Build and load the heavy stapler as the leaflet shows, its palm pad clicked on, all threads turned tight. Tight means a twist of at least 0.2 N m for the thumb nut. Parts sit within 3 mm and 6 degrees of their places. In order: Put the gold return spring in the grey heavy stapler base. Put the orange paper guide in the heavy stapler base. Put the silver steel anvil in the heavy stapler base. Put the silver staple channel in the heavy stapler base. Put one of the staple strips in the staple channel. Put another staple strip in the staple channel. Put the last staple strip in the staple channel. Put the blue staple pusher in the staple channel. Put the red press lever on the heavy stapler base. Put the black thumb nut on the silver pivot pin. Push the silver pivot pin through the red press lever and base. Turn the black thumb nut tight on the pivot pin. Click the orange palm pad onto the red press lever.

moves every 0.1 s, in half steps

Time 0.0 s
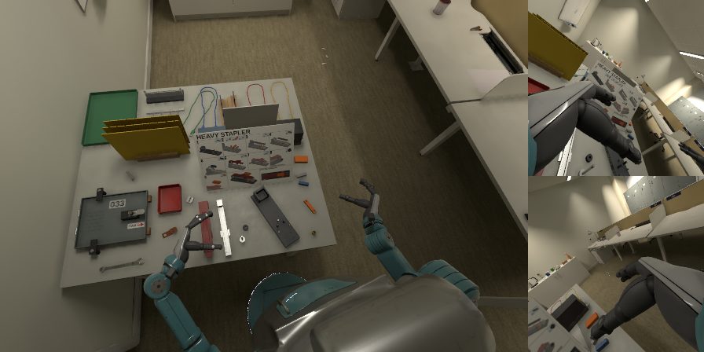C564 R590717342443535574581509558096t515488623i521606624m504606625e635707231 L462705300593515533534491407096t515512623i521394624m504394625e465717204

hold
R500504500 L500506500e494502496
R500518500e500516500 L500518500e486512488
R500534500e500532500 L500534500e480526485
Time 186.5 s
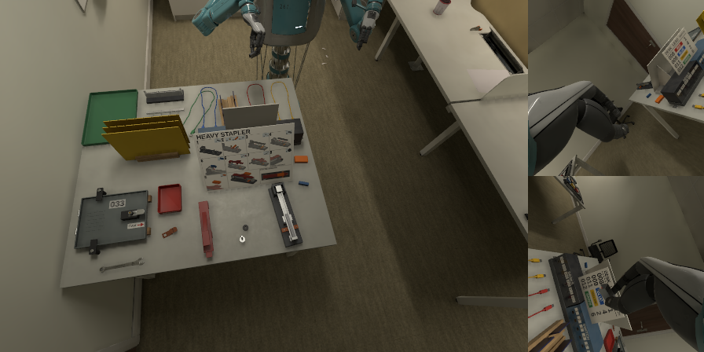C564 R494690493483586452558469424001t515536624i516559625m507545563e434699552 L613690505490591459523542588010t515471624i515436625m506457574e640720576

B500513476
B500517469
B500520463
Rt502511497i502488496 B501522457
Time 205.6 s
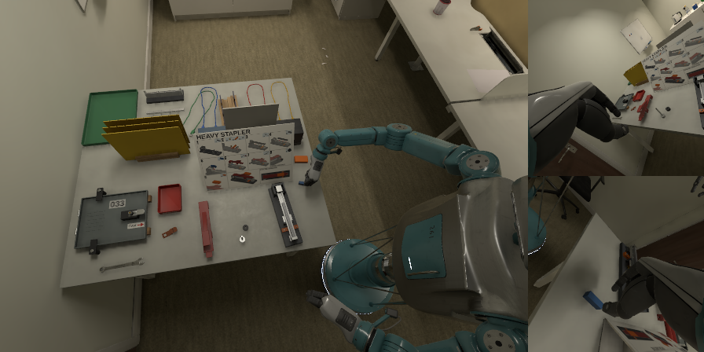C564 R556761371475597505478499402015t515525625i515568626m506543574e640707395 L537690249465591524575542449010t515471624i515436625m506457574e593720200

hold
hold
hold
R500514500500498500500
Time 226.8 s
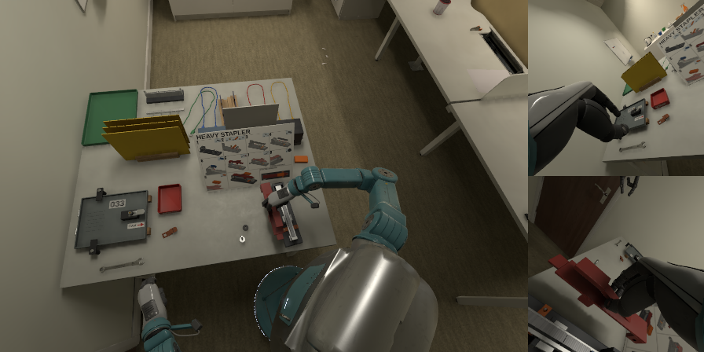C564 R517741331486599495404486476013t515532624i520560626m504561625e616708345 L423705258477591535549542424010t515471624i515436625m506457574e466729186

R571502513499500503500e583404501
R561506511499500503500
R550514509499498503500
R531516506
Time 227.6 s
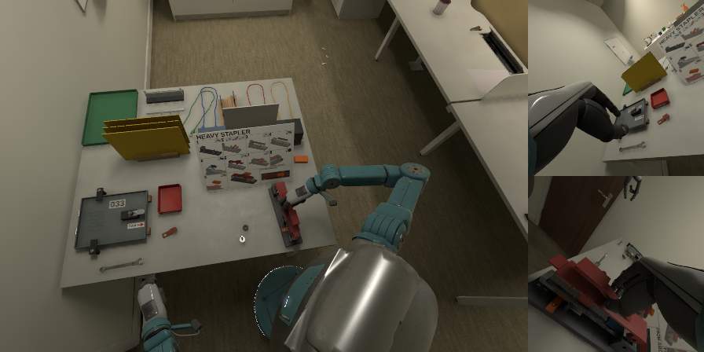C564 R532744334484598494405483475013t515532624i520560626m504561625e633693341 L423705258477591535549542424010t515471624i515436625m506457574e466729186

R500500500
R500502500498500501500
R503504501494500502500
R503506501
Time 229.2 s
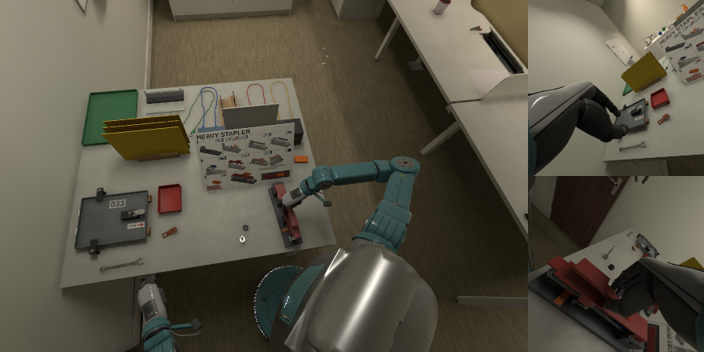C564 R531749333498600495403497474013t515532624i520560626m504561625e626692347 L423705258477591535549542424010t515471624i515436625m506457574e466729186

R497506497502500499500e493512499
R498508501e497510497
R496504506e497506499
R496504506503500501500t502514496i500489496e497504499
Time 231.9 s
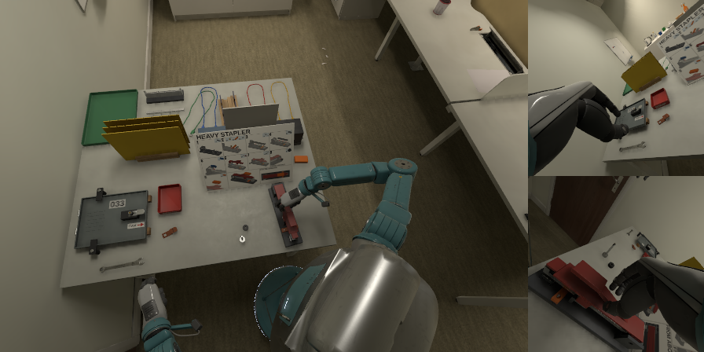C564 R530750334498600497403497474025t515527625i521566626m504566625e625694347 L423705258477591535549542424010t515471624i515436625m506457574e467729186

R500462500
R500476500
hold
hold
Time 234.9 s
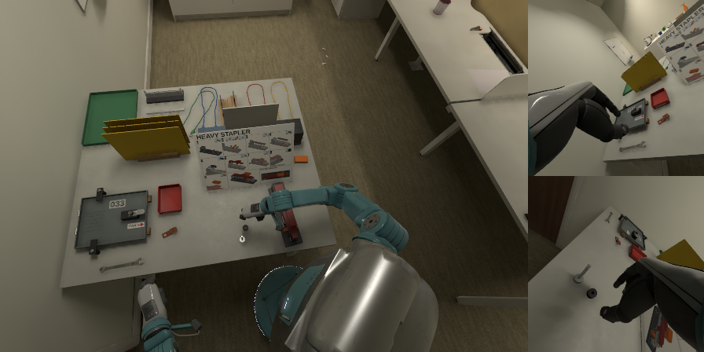C564 R491755322501600499400501509029t515517624i515577625m506544574e584726338 L423705258477591535549542424010t515471624i515436625m506457574e467728186

R460562487503510501500t500506499i500491499m500500499
R477548492t500502500i500498500m500500501
R490530498500504500500t500504500i500496500m500499500
R498514501t500499500i500502500m500500501
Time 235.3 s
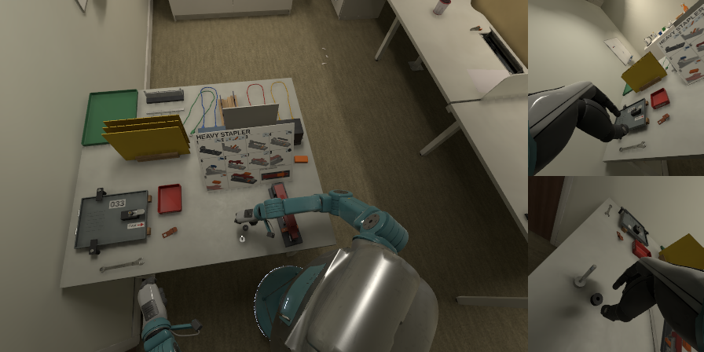C564 R487763321501600500401501513023t515521624i515572625m506543574e580730332 L423705258477591535549542424010t515471624i515436625m506457574e467729186

R500506500i500501500
Rt500499500
hold
R500502500
R500512496
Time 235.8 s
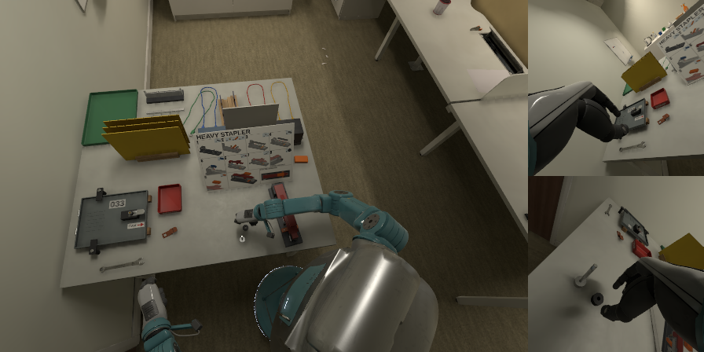C564 R487764321501600500401501513024t515520624i515574625m506543575e580730332 L423705258477591535549542424010t515471624i515436625m506457574e467729186

R499524492501500502500
R498536490
R499542492t500503500i500497500
R498536496t500505500i500495500
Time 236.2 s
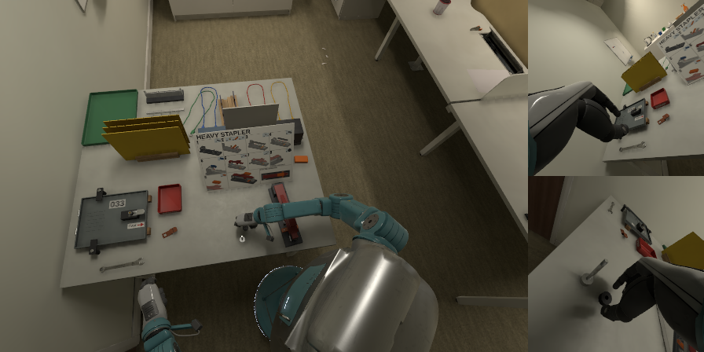C564 R486771319500600500401500513024t515520624i515573625m506543575e581732329 L423705258477591535549542424010t515471624i515436625m506457574e467729186

R500524500t500505500
R500512500t500504500i500495500
Rt500504500i500495500
Rt500504500i500495500
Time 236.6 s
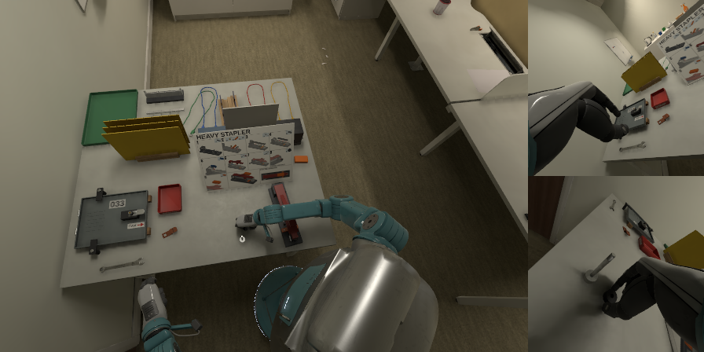C564 R486774319500600500401500513015t515526624i515568626m506543575e582733328 L423705258477591535549542424010t515471624i515436625m506457574e467729186

Rt500504500i500495500
Rt500504500i500494500
Rt499500500i500498500
Rt500505499i501493498m500500499
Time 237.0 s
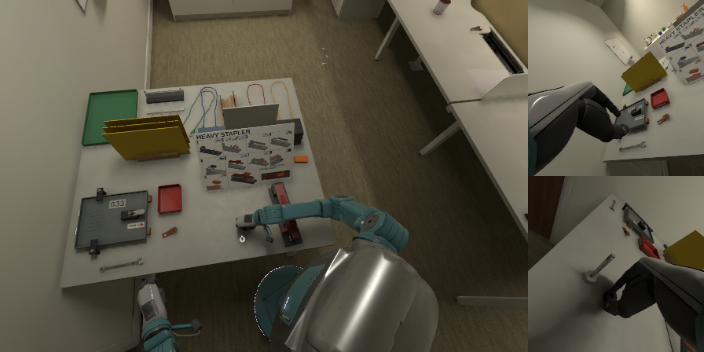C564 R486774319499600500401499513012t515528625i515565626m506543575e582733328 L423705258477591535549542424010t515471624i515436625m506457574e467729186

Rt501511497i502488496m500500497
Rt501515495i502486495 L500502500t500503500i500497500
R500490500m500500497 L497508497503498497500t500509500i500491500
R502476504t501515496i501487496m500500497 L491518495507496491500
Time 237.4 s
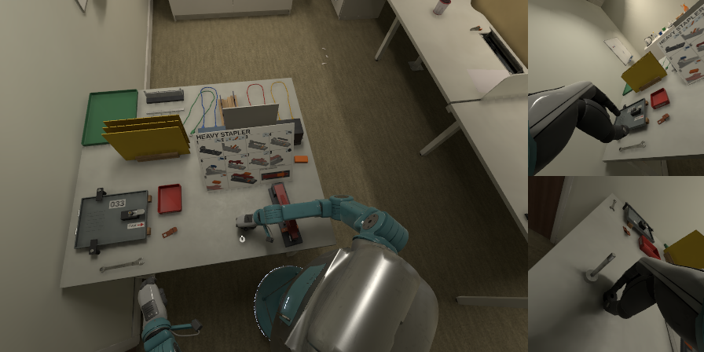C564 R486773319500600500401500513009t515529624i516563625m506544572e582733329 L423705258478591536550542424014t515474624i515433625m506456574e467729185

R504454514i502486496m500500497 L483530492512494482500
R510434524m500500497 L479544487518490475500
R517422540 L477552486520488472500
R522416551m500500497 L474554485520488470500
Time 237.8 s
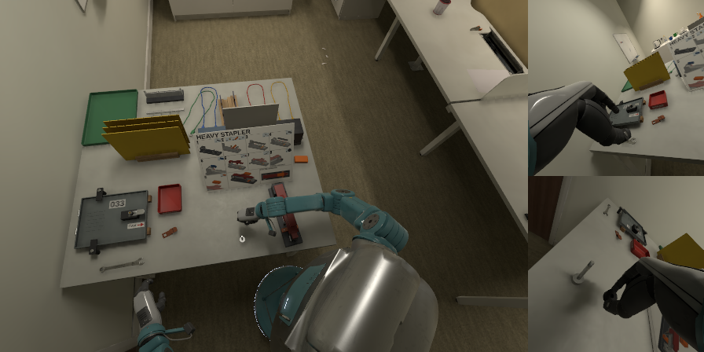C564 R488761324499600500401499513009t515530624i516564625m506544568e582729334 L419714256491589545562541433023t515480624i515427625m506456574e474733184

R523418553 L474556485520490470500
R521424550m500500497 L476556484520488470500
R517442539 L476558484521488469500
R511462526m500500497 L476556484521488469500e527514512
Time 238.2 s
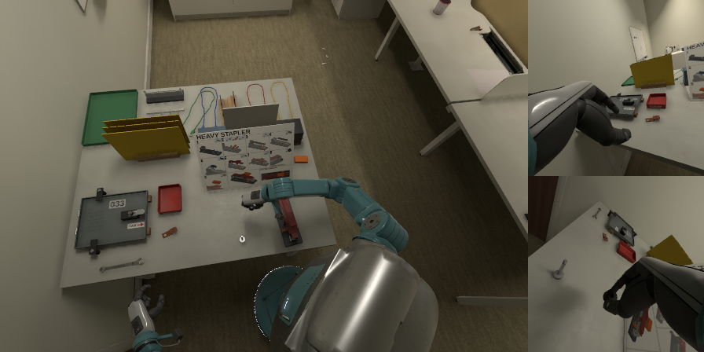C564 R493745334499600500401499513009t515530624i516564625m506544565e584722343 L414726253506581558576534445023t515480624i515427625m506456574e481737184

R504482514 L474558485520488470500e522512516
L475558487520488470500
Rm500501499 L477558486520488470500
L476556484520488470500
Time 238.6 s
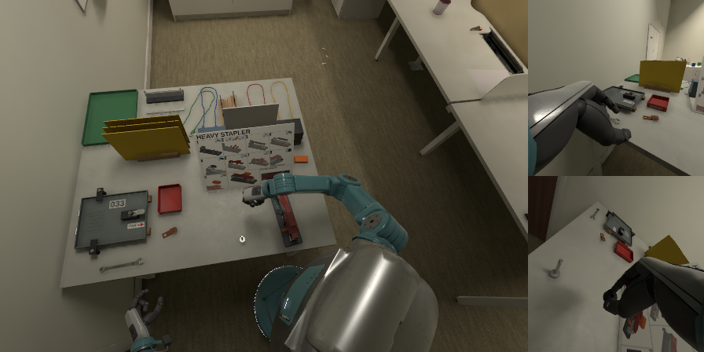C564 R494742336500600500401500513009t515530624i516564625m506544563e584721344 L410738251518568571587523456023t515480624i515427625m506456574e485739187

L476558484520488470500
L477558486520488470500
L479556487520488472500e498500501
L481550486519490474500e493498490
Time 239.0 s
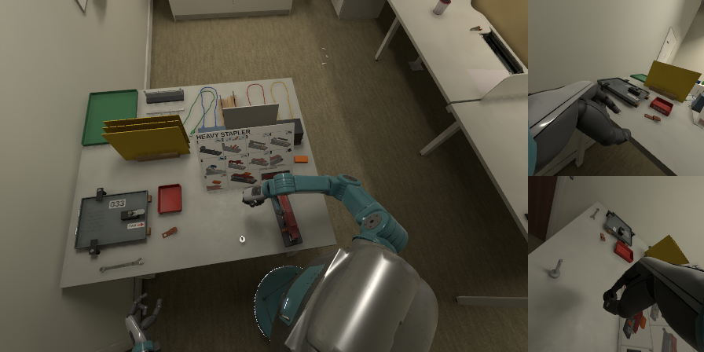C564 R494743336500600500401500513010t515530624i516564625m506545562e584721344 L405749248525551582594508466023t515480624i515427625m506456574e485739188

L484538489513492479500e492496491
L489524494507494486500
L495512498
L499504498
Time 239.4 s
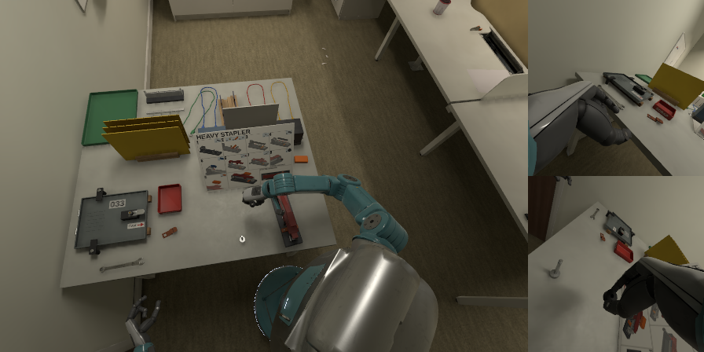C564 R494742336500600500401500513010t515530624i516564625m506545562e584721344 L403755247527542587596500471023t515480624i515427625m506456574e484738188

L500500500500500500500
hold
L500500500 B499499499
B493495490
B483487475
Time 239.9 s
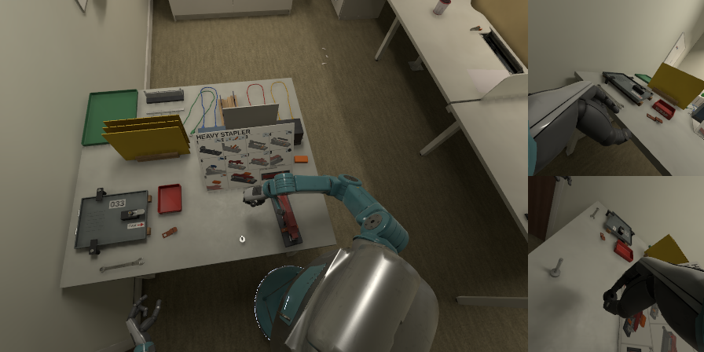C564 R496743337500600500401500514010t515530624i516564625m506545562e587721344 L404756248528542586595500470023t515480624i515427625m506456574e485738188

B472478458
B462471446
B457468439
B456468437
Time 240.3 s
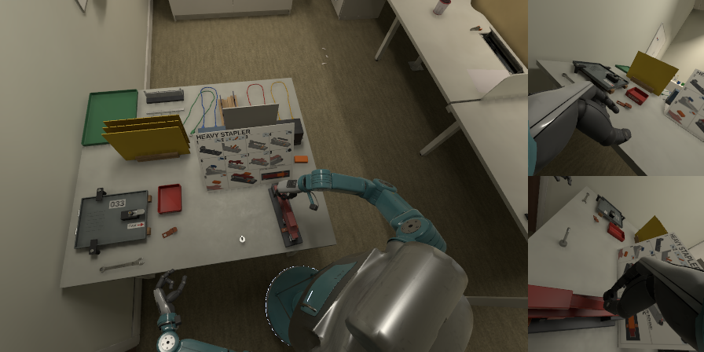C564 R532743345500600500404500530010t515530624i516564625m506545562e623721337 L428755272541542581589500455023t515480624i515427625m506456574e498738200

B460470441
B467475451
B476482465
B488491482
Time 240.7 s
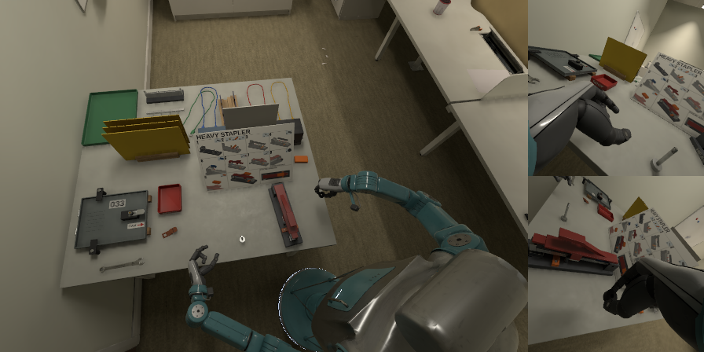C564 R569742346499600500410499544010t515530624i516564625m506545562e657721325 L455755291553542574581500442023t515480624i515427625m506456574e512738209

B498494498
B502486510
B503470518
B503456524
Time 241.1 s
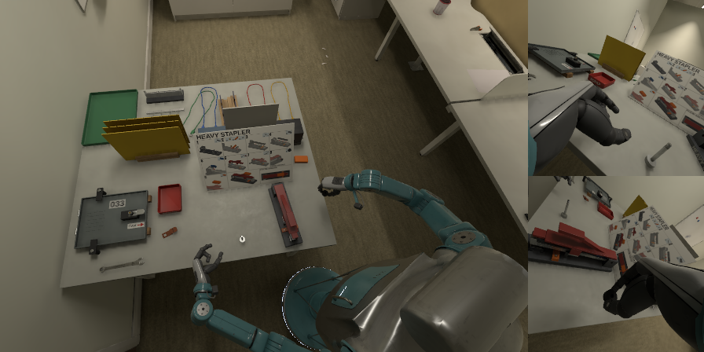C564 R571743348500600500410500543010t515530624i516564625m506545562e661721330 L457756291552542574582500443023t515480624i515427625m506456574e519738211

R508500503 B503447528
B503444530
B503447529
B503454526
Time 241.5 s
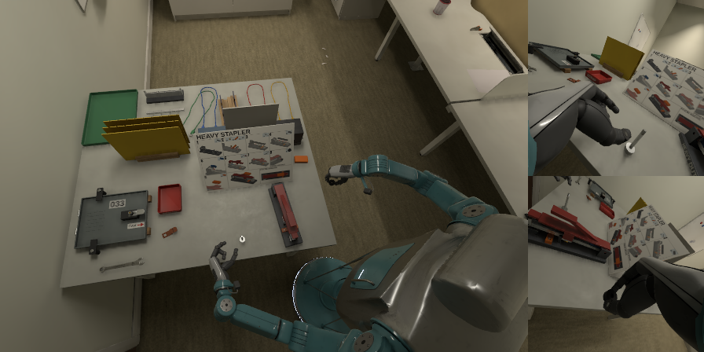C564 R580743360500600500406500535010t515530624i516564625m506545562e671721351 L471755294545542578587500450023t515480624i515427625m506456574e539738219

B502464520
B501479512
hold
hold
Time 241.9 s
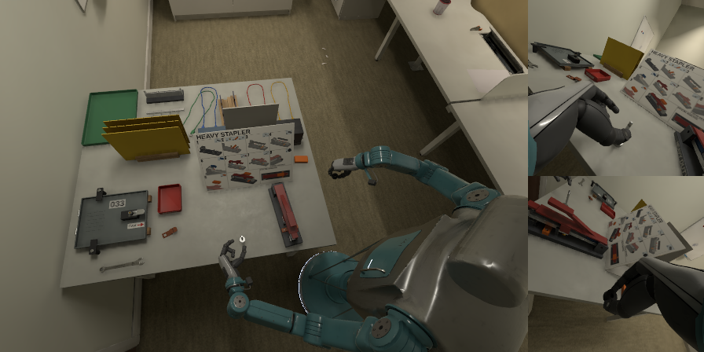C564 R584743368500600500405500530010t515530624i516564625m506545562e674721360 L479755296541543581589500455023t515480624i515427625m506456574e548738223

hold
hold
hold
hold
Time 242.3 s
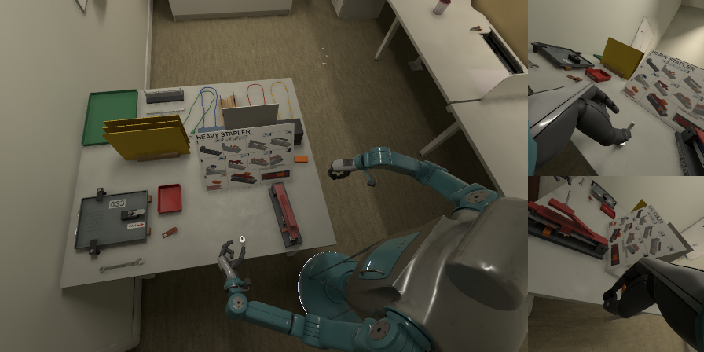C564 R583743367500600500405500530010t515530624i516564625m506545562e674721360 L478755295541542581589500455023t515480624i515427625m506456574e548738223

hold
L500514500
L500528500
L498546501
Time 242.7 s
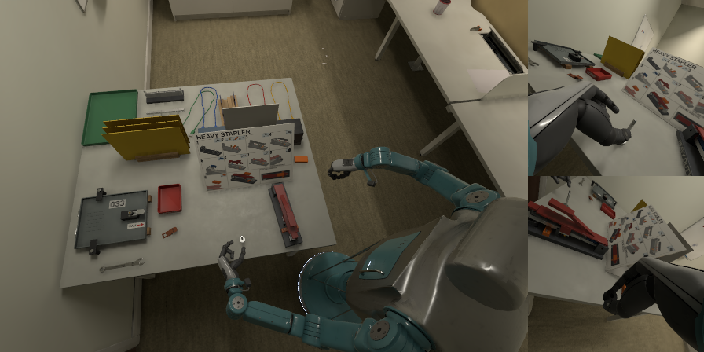C564 R583742367500600500405500530010t515530624i516564625m506545562e674721360 L478758295541542581589500455023t515480624i515427625m506456574e548738223

L498556501500502500500
L498552501
L498536501
L500518500
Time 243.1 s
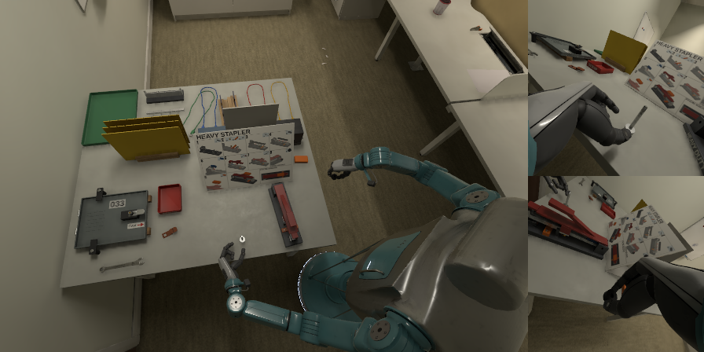C564 R583742367500600500405500530010t515530624i516564625m506545562e674721360 L478768295542542580589500454023t515480624i515427625m506456574e546738225

hold
L500502500
hold
hold
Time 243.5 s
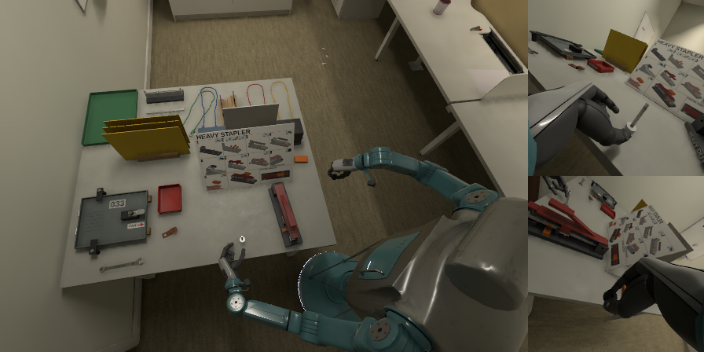C564 R583742367500600500405500530010t515530624i516564625m506545562e674721360 L478769295542542580589500454023t515480624i515427625m506456574e546738225

L503504507
L508508514
L512514523e507502506
L515518530e503502503
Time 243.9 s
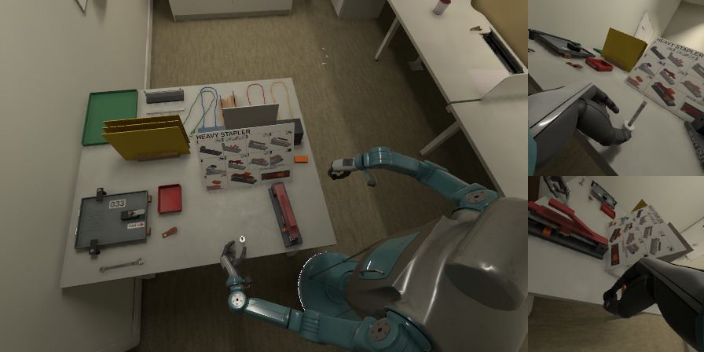C564 R583742367500600500405500530010t515530624i516564625m506545562e674721360 L479771298542542580589500454023t515480624i515427625m506456574e547738227

L515520529e504502505
L512518523t500497500i500503500e502500504
L510514518t500495500i500505500e502500504
L507510510t500495500e502500504
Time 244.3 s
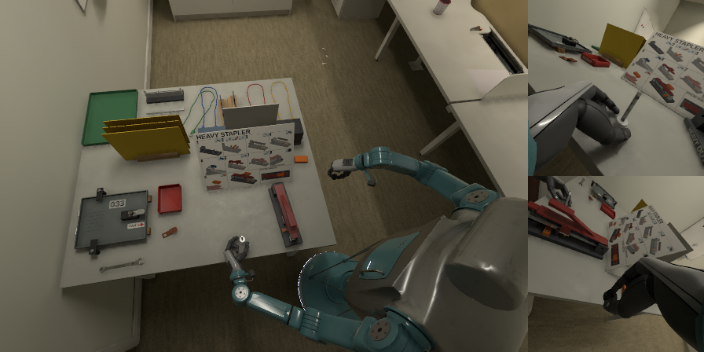C564 R583742367500600500405500530010t515530624i516564625m506545562e674721360 L482775303542542580589500454020t515478624i515429625m506457574e547738227

L502504506t500496500i500505500
Lt500496500i500505500
Lt500496500i500505500
Lt500496500i500505500
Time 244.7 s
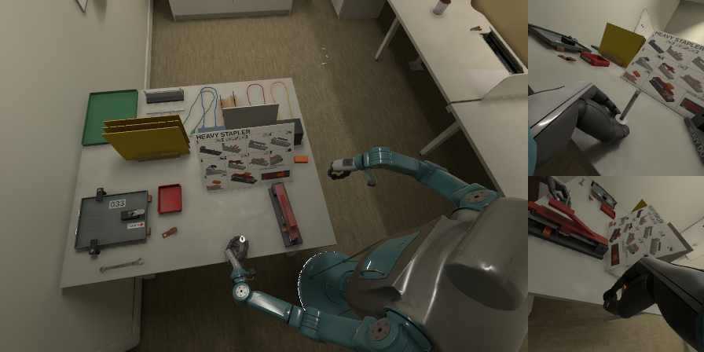C564 R583742367500600500405500530010t515530624i516564625m506545562e674721360 L482775304542542580589500454013t516473624i515434625m506457574e547738228

Lt499496500i500505500
Lt500497499i501504499
Lt501488497i502512496m500500498
Lt502480493i503520492m500500497
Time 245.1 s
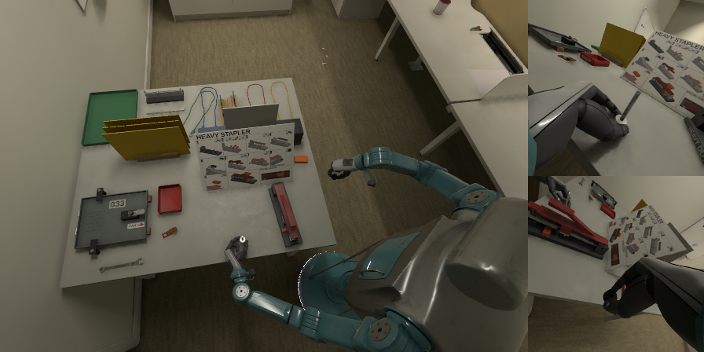C564 R583742367500600500405500530010t515530624i516564625m506545562e674721360 L482775304542542580589500454009t515471624i516437625m506456573e547738228

L500498500t502477492i503522491m500500497
R496502500497504503500 L500490500t502476492m500500497
R492504501492506506500 L501480502498500501500t502477492m500500497
R486508502483512512500 L501472508496502506500m500500497
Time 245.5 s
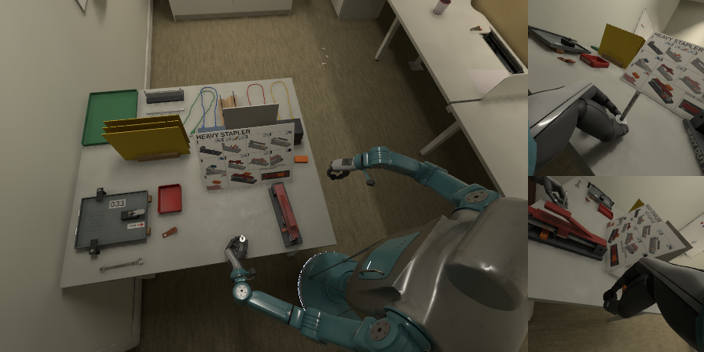C564 R582743367497600496406498533010t515530624i516564625m506545562e674721359 L482772304542543580589500454008t515470624i515438625m506456569e548738227

R479512502479516518500 L505468515492506512500m500500497
R477514501476518521500 L507472525486510519500
R477514501475520522500 L508480534480512524500m500500497
R475514502473520523500 L509486540479514527500
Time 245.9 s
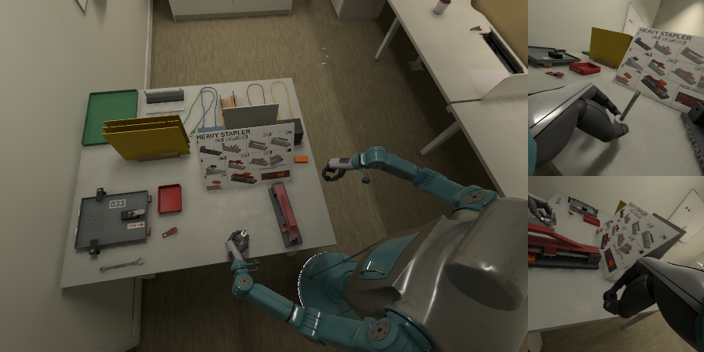C564 R576746367480596479412492547010t515530624i516564625m506545562e675726354 L484768310540558571584507447008t515470624i515438625m506456566e547738227

R475516502474520520500 L509490540479514527500m500500497
R474516500474520520500 L510490539479514527500
R474516500475520522500 L510488539479514527500
R475516502475520522500 L512490538477514527500m500499499
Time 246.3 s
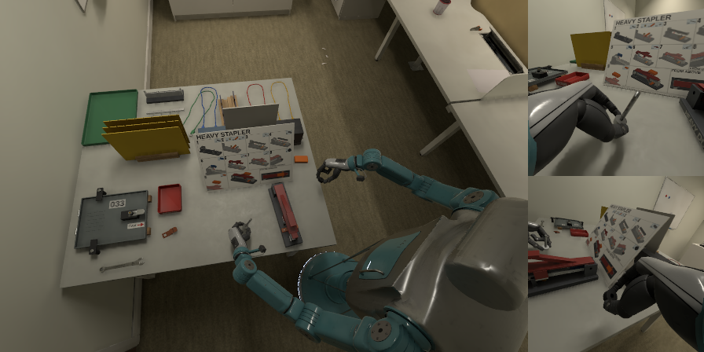C564 R570749367461586466422489561010t515530624i516564625m506545562e674731348 L486766318533576556576514436008t515470624i515438625m507456564e544737230

R475516502475522522500 L511490541477514527500
R476518500475522522500 L511490541479514527500
R476518500475520522500 L513490540480514528500
R473516498473520523500 L513490540480514528500
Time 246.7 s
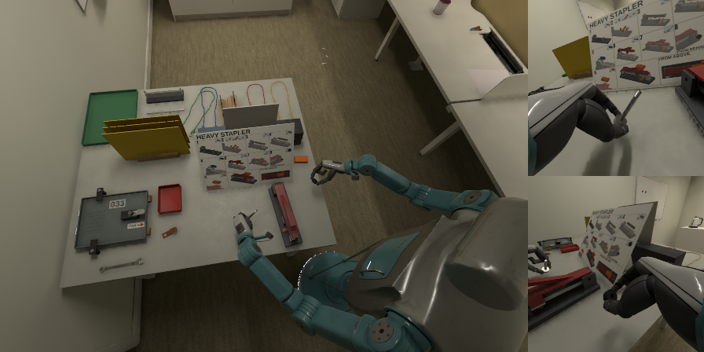C564 R563752367443570457434491574010t515530624i516564625m506545562e672736339 L488765326520590539565518426009t515470624i515438625m507455563e542735235

R473516498474520520500 L513492540479514527500
R475518498474520520500 L513492540477514527500
R475518498475520522500 L513492540477514527500e478480525
R475518498475520522500 L512492538479514527500e476478526
